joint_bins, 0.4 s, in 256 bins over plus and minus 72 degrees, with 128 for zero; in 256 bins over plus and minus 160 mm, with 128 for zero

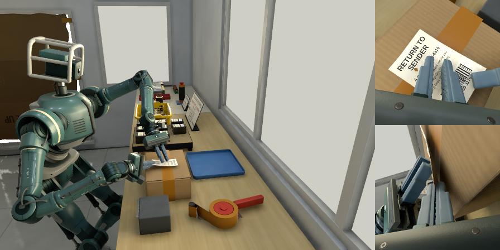R joints 23 46 -25 114 93 -42 -128, 492 -117 123, 46 85 -26, -12 -23 -97, 0. L joints 116 12 -124 98 -116 26 66, 538 -77 127, 52 -51 -69, -71 -70 -2, 12. Torso joints 292. Base. Camera 836 -1057 690, -18 91 -36, 98 19 -1

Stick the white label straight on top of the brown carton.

128 128 128 127 129 128 128 0 124 128 129 127 123 129 130 28 128 128 128 128
